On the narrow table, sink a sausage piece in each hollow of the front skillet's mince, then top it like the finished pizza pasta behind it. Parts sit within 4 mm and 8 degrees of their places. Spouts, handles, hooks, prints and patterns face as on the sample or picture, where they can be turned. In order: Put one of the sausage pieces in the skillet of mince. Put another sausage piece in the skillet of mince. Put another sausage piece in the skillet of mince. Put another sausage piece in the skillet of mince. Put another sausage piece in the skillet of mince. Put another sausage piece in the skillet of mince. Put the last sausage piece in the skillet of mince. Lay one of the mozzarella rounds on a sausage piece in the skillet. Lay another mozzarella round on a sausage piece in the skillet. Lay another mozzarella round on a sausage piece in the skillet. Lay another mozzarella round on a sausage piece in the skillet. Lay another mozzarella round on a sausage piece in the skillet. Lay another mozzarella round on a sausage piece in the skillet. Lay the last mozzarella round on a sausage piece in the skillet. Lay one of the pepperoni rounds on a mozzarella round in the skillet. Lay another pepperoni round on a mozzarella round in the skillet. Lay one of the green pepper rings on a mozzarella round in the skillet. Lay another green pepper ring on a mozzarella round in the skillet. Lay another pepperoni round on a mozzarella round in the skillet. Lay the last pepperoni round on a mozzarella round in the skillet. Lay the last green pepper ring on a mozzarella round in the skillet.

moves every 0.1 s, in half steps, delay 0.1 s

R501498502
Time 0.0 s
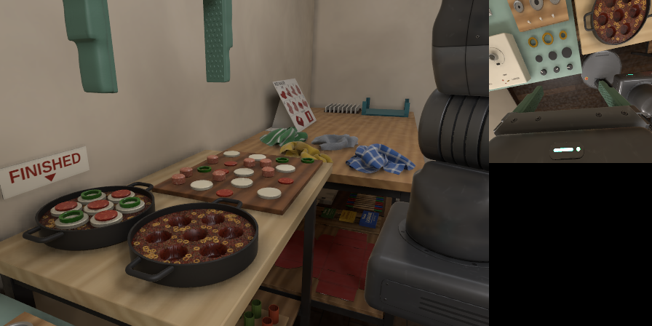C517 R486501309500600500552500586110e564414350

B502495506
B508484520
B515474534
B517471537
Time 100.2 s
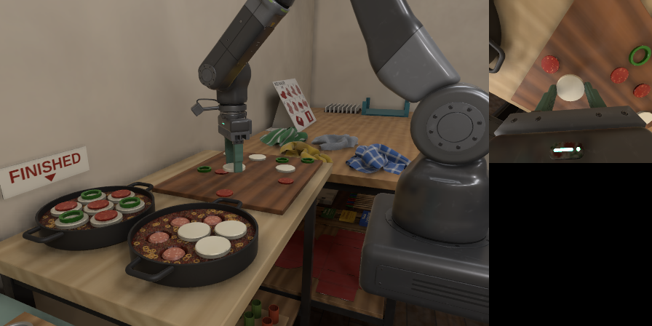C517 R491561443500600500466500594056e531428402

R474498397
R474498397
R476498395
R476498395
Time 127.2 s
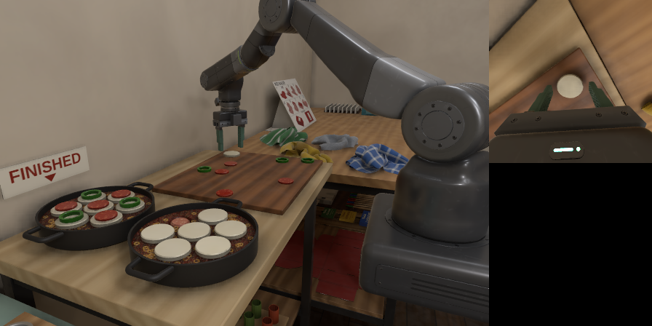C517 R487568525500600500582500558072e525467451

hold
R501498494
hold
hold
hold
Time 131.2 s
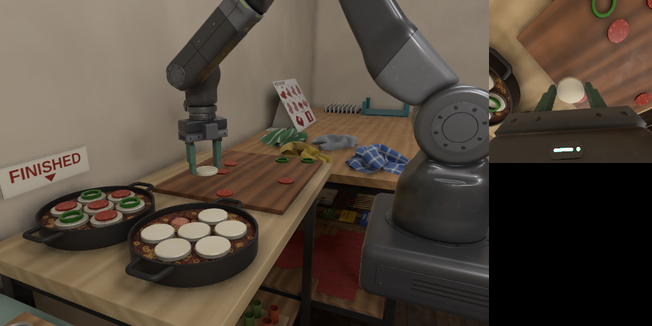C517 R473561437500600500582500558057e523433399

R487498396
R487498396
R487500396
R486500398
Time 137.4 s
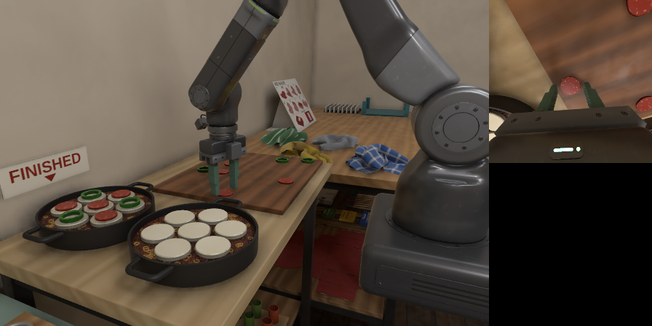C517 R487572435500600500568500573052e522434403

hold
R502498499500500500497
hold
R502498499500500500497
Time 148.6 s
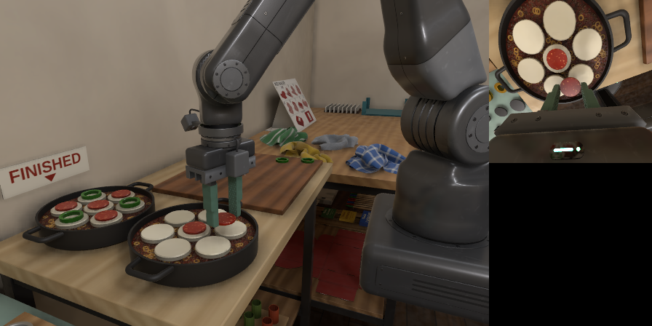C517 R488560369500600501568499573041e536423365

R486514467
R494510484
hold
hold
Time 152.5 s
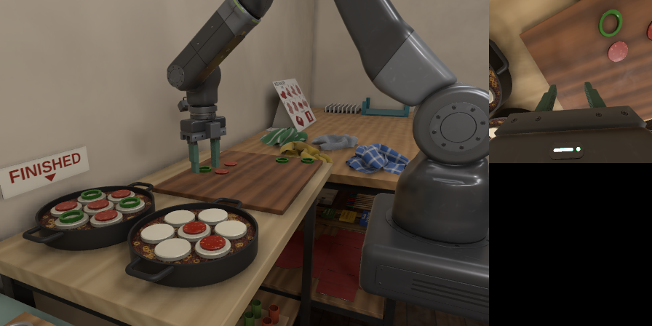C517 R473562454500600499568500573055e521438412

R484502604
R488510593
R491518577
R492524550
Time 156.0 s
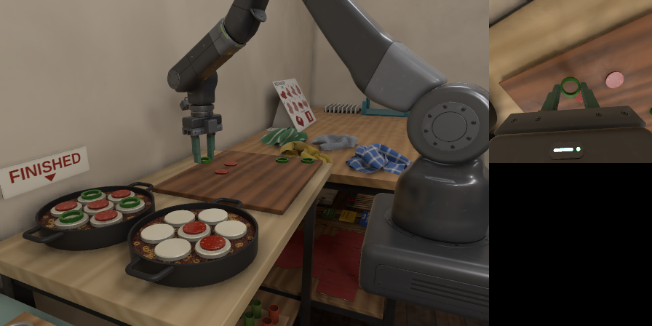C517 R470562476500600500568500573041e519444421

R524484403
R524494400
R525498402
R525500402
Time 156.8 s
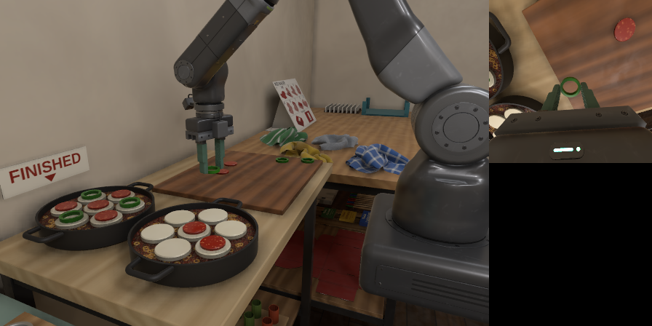C517 R480559433500600500568500573041e528428396

R524498403
R525498402
R525498402
R525498402
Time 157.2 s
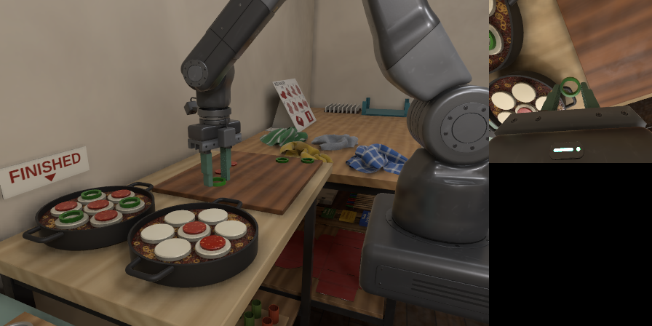C517 R485559411500600500568500573041e533424385

R525500402
R523500406
R522502414
R517506426
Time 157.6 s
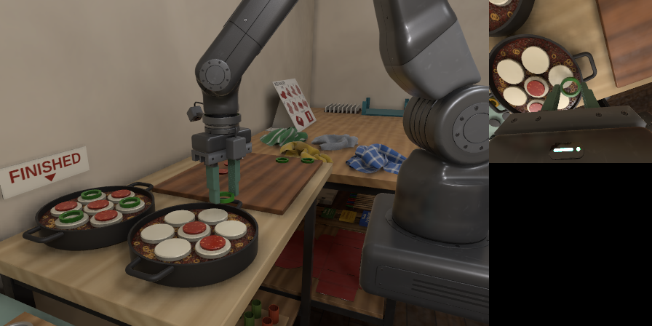C517 R490559390500600501568500573041e537422374

R514512447
R509514467
R506510485
hold
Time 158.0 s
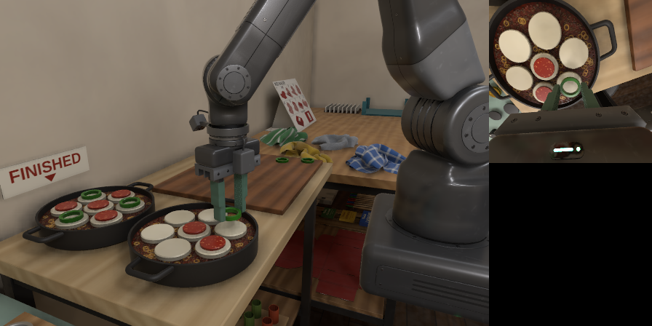C517 R493562379500600500568500573041e536422370

hold
hold
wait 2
R500500503
hold
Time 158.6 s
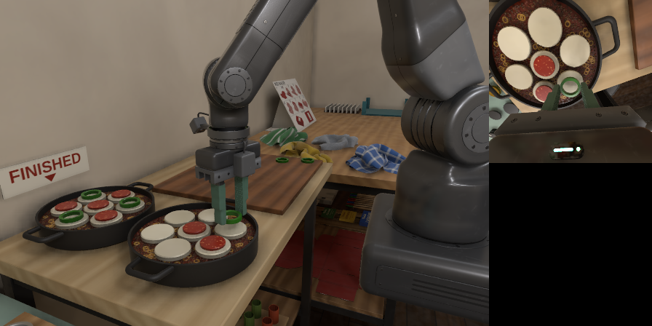C517 R493562379500600500568500573041e536422370

hold
hold
R503508500
R504516499
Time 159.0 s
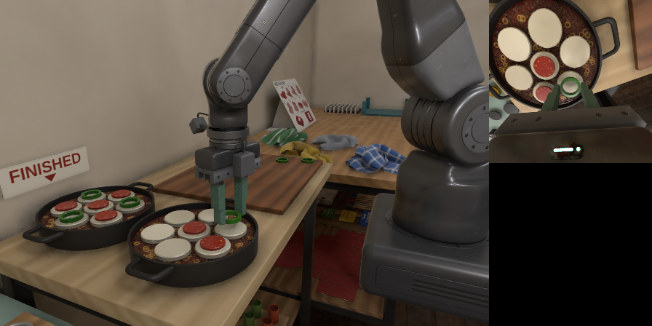C517 R493563380500600500568500573041e535423370

R502516499
R500512500500500500507
R501506502
R503502500
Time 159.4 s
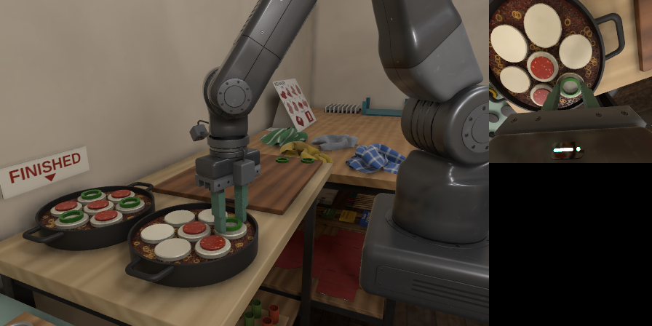C517 R493566379500600500568500573041e532424369

R503500500
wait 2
R503484503
R503472510500500500508
R512476537
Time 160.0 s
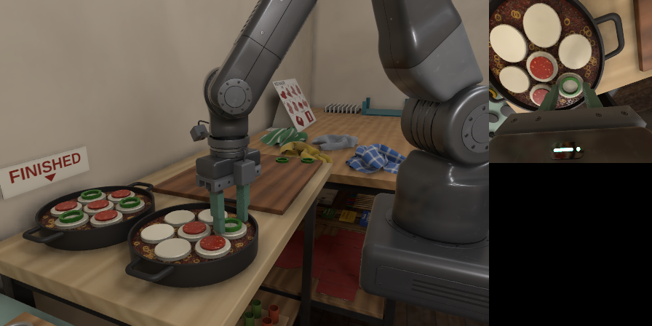C517 R493564380500600500568500573055e535423370

R522488567
R528496591
R532498601
R533500605
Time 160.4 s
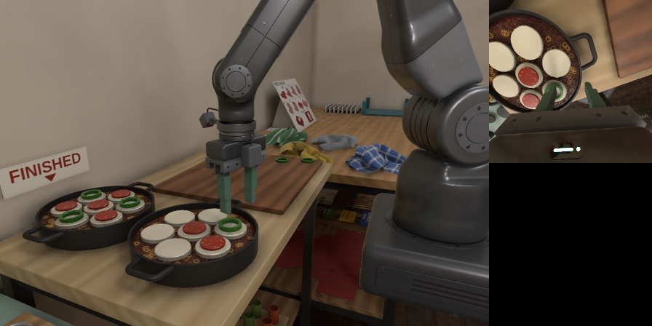C517 R498562396500600500568500573056e538421380

R533500605
R533500605
R533500605
R533500605
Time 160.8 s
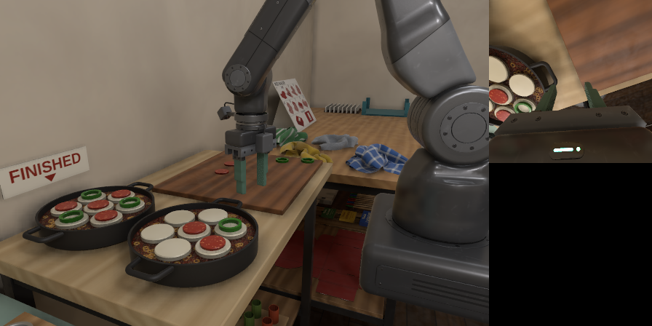C517 R505562419500600499568501573056e539422393

R531500607
R533500605
R533500605
R533498605
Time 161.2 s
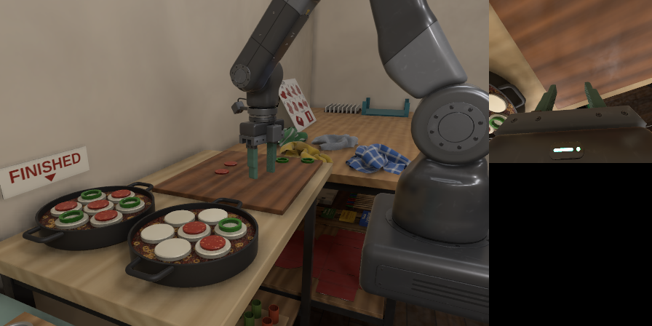C517 R511562442500600499568501573056e541424406

R531498604
R531500604
R530500605
R531500604
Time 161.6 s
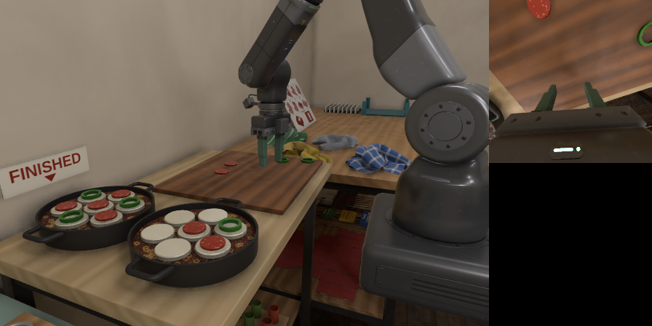C517 R518562466500600499568501573056e543428419

R533500603
R533500603
R532502601
R527510589
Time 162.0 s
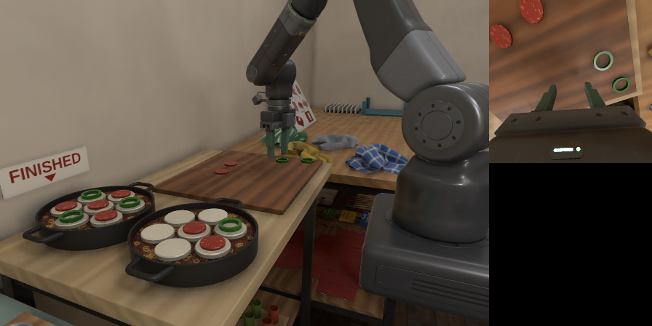C517 R525562489500600499568500573056e546435433

R521518573
R515524547
R509526524
R502516506
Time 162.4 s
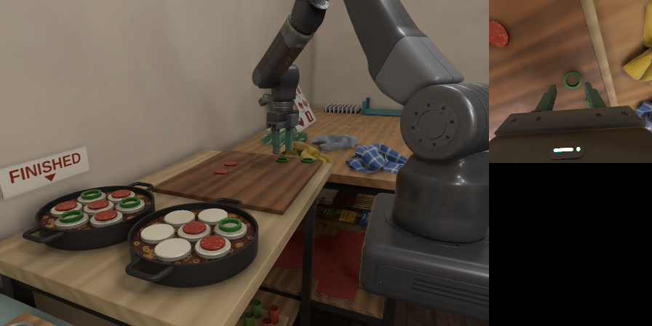C517 R530567503500600499568500573056e546442442

hold
R500498497
hold
hold
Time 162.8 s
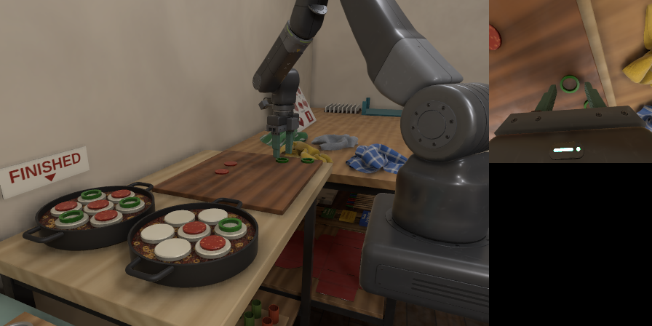C517 R530568504500600500568500573056e546442442

hold
R502498496
R501496494
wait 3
R502510496500500500497
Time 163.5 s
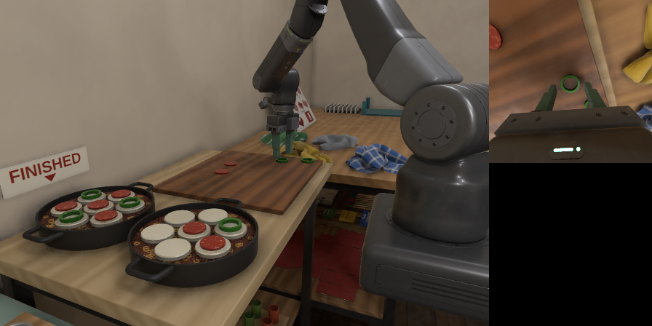C517 R530568504500600500568500573056e546442442

R502522496500500500496
R502522496
R500516497
R500506497501500502497
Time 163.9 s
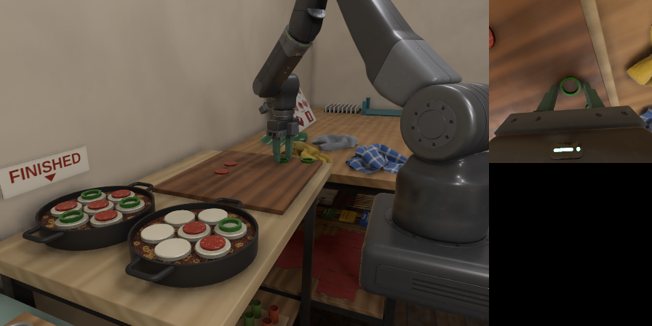C517 R530573503500600500568500573052e545444444

hold
R502498499500500500497
hold
R502498499500500500497
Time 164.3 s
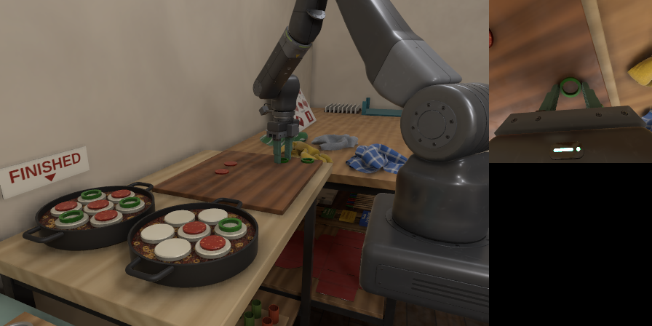C517 R530573503500600500568500573046e545444444

hold
R500498497500500500497
R500498497
hold
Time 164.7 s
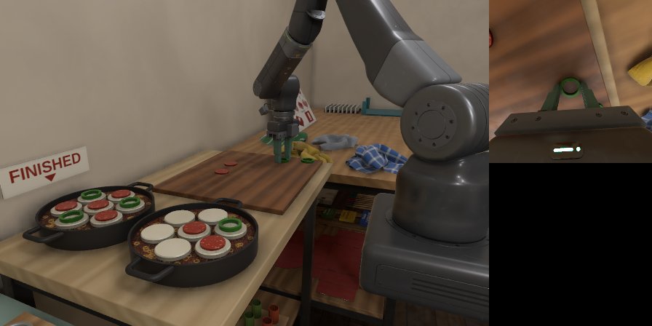C517 R530573503500600500568500573040e545444444

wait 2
R500482497
R501464494
R493448479
R483444457
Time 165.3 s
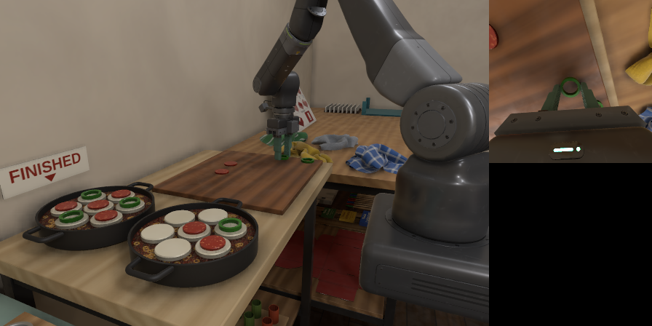C517 R530568503500600500568500573040e546440440

R471454430
R463474408
R458488399
R459496397
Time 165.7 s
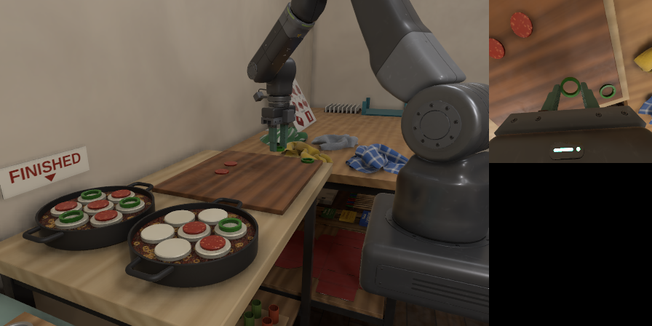C517 R523560486500600500568500573040e544432427

R459498397
R459498397
R459498397
R459498397
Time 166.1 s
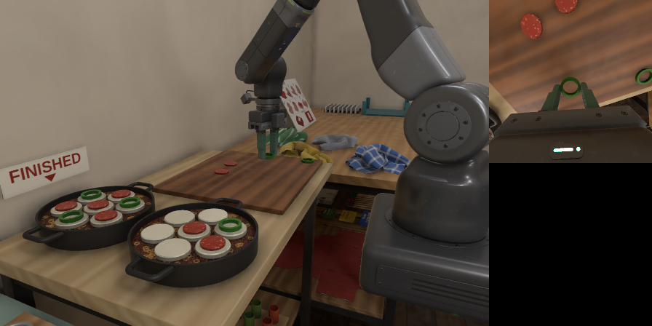C517 R513560464500600500568500573040e541427414

R457498398
R460498398
R458498399
R459500397
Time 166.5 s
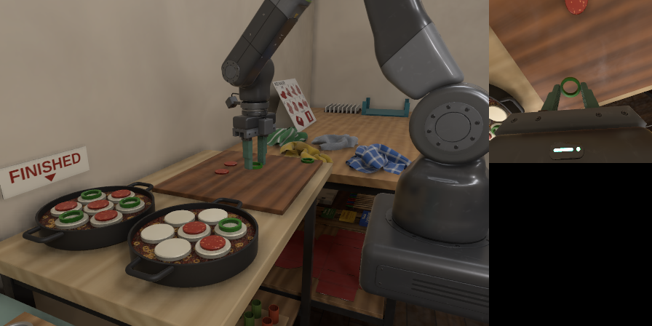C517 R503559441500600500568500573040e538424401

R459500397
R458498399
R458498399
R457498398
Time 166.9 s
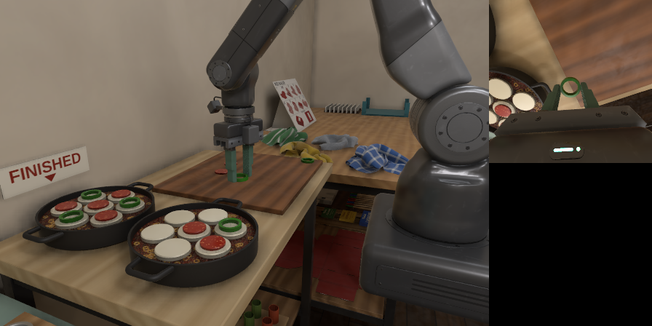C517 R494559419500600500568500573040e535423388

R457498398
R458500399
R458500399
R456498399
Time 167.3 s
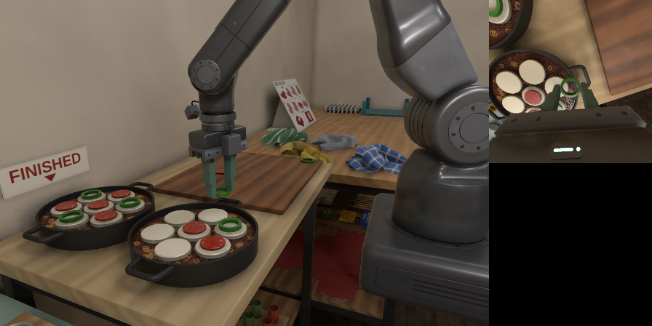C517 R485560396500600500568499573040e532424377

R456498399
R458500402
R462504410
R468506423
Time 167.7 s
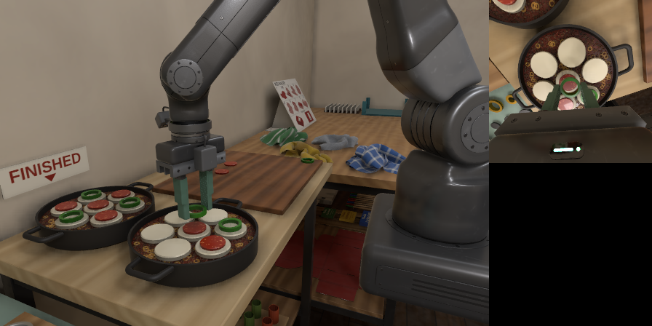C517 R475560374500600500568500573040e529427366

R478512445
R486514467
R493508485
hold
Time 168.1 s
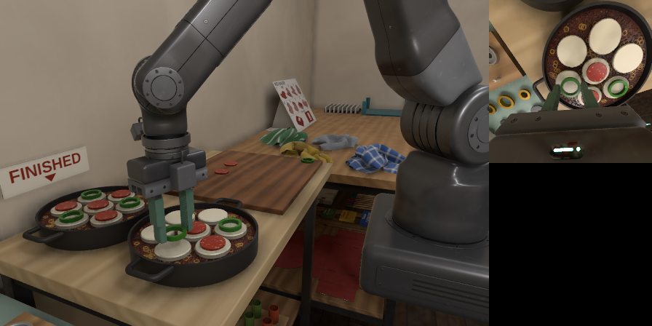C517 R470562363500600500568500573040e525429361

hold
hold
R503500500
hold
R503504503
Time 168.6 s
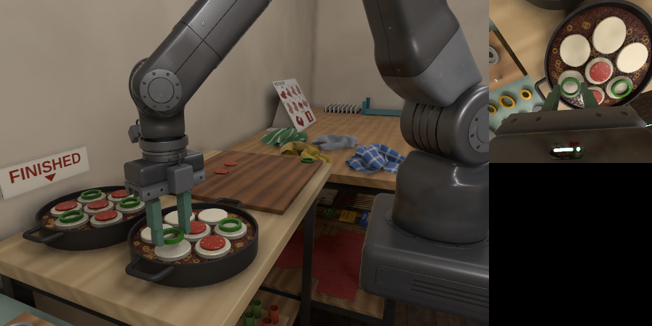C517 R470563363500600500568500573040e525429361

R503512503
R503518503
R501516502
R501510502500500500507
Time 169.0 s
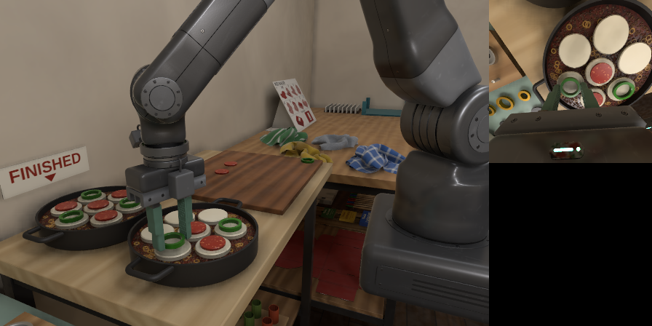C517 R470566363500600500568500573040e523431361

hold
hold
hold
hold
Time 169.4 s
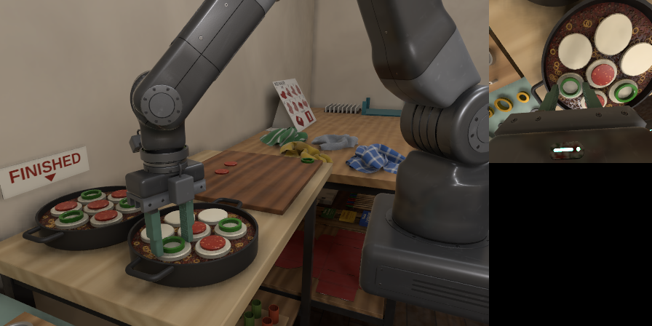C517 R470567363500600500568500573047e522431361

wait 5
R504498505
hold
hold
hold
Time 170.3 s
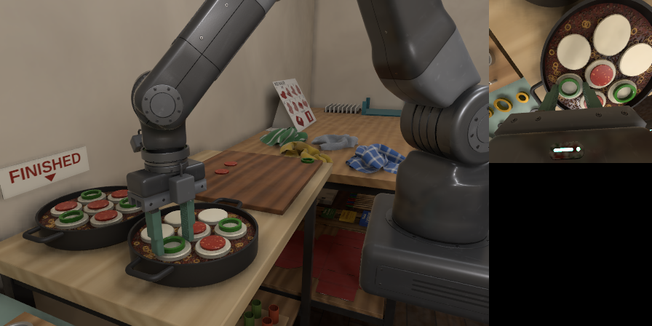C517 R470566364500600500568500573047e522431361

R503484503
R503472510500500500508
R506476536
R509486568
R511494592
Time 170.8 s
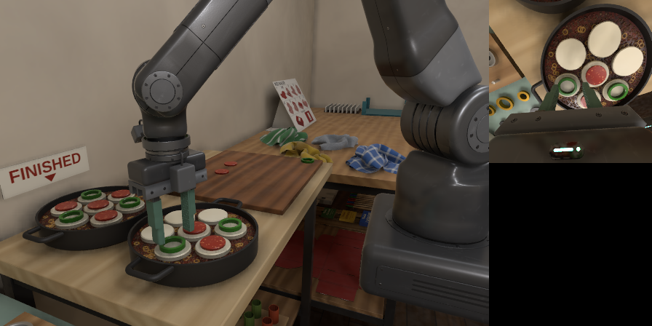C517 R471562369500600500568500573047e525429366

R513498604
R513498606
R513498606
R513498606
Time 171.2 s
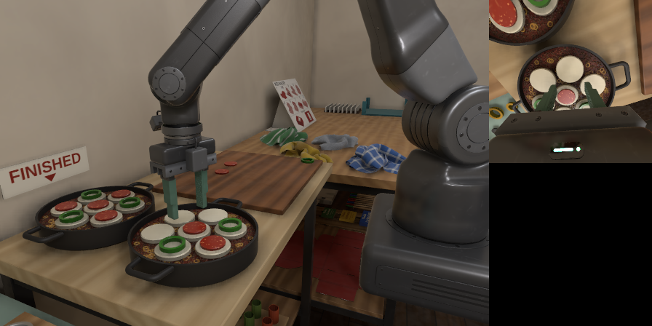C517 R473562392500600499568500573055e525428378

R513500604
R513500604
R513498606
R513498606501500502500
